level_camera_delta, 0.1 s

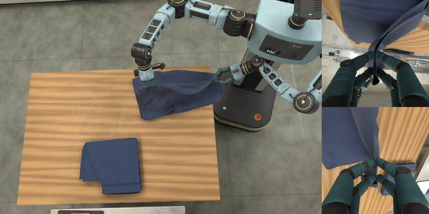R -120 1375 530, 8 93 -37, 22 -38 -90, 0, tips 18 -7 131, 19 8 133, -19 9 132, -19 -6 133. L 223 1509 616, -89 40 -22, 30 16 -94, 0, tips 19 7 131, 19 -8 133, -19 -9 132, -19 5 133. Base. Camera 2420, -5 95 30, 100 5 0

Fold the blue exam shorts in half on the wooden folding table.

R498503505499500500500t500519490i500470482m500472483r500529482 L500501500497501499500t500469479i500545462m500543465r500457462 B500500500
